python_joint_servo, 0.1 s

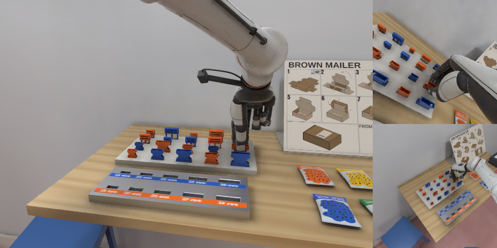R joints 42 35 76 22 47 -68, 674 -421 54, 3 -1 -100, 99 -12 4, 8, tips 21 52 176, 34 81 178, 9 81 178, -14 57 88, -30 57 79. Torso joints 345. Base. Camera 3 -318 318, 95 7 -30, 7 -100 -1
arm.servo_j([0.734, 0.612, 1.328, 0.377, 0.817, -1.185])
arm.gripper.move(0.008)
arm.move_thumb(0.021, 0.052, 0.176)
arm.move_index(0.034, 0.081, 0.178)
arm.move_middle(0.009, 0.081, 0.178)
arm.move_ring(-0.014, 0.057, 0.088)
arm.move_little(-0.030, 0.057, 0.079)
torso.move(0.345)
base.move(0.000, 0.000, 0.000)

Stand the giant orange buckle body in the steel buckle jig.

arm.servo_j([0.734, 0.606, 1.321, 0.365, 0.831, -1.178])
arm.gripper.move(0.000)
arm.move_thumb(0.022, 0.064, 0.172)
arm.move_index(0.033, 0.074, 0.176)
arm.move_middle(0.009, 0.074, 0.175)
arm.move_ring(-0.014, 0.058, 0.084)
arm.move_little(-0.030, 0.058, 0.076)
